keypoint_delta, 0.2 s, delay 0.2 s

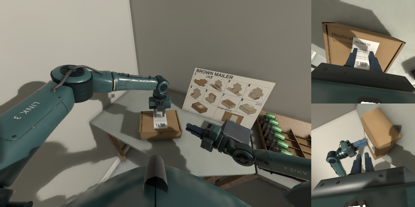R 160 421 285, -74 17 65, 2 97 -23, 11. L 22 459 397, 1 100 0, 100 -1 5, 35. Base. Head 0 43. Camera 561, 0 68 73, 100 0 0

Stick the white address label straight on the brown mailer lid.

R511495500500500500499500500 L500509477501501498501501498 B500500500
